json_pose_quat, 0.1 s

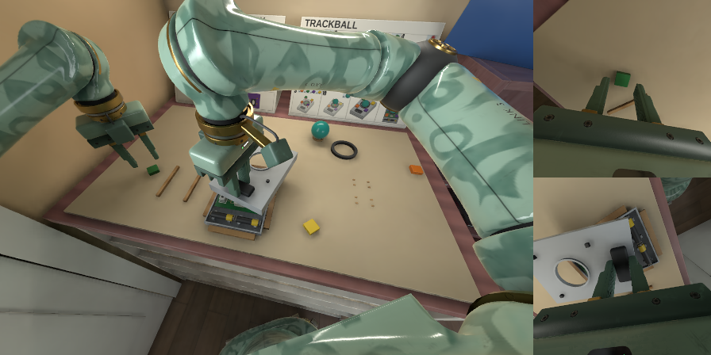R 415 -26 96, 0 0 -100, -71 70 0, 22. L 588 182 57, -1 -1 -100, 32 -95 0, 38. Base. Head -16 51. Camera 210 -21 364, 60 -17 -78, -27 -96 0
{"right": {"position": [0.415, -0.026, 0.096], "rotation": [0.002, -0.387, 0.922, -0.001], "gripper": 0.022}, "left": {"position": [0.588, 0.182, 0.057], "rotation": [0.003, 0.986, 0.165, -0.003], "gripper": 0.038}, "base": [0.000, 0.000, 0.000], "head": [-0.277, 0.893]}

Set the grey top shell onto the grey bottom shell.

{"right": {"position": [0.396, -0.012, 0.093], "rotation": [-0.002, -0.478, 0.878, 0.002], "gripper": 0.000}}
